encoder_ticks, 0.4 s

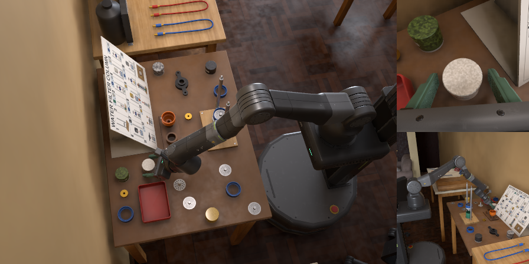R joints -2 73 56 110 -21 88, 815 -24 26, 66 -31 -68, -42 -91 0, 73. Torso joints 458. Base. Camera 768 539 1499, -11 -42 -90, -98 19 3
2024,2877,2685,3297,1812,3049,73,458,0,0,2048

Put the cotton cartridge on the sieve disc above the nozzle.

2024,2872,2688,3302,1811,3044,40,458,0,0,2048
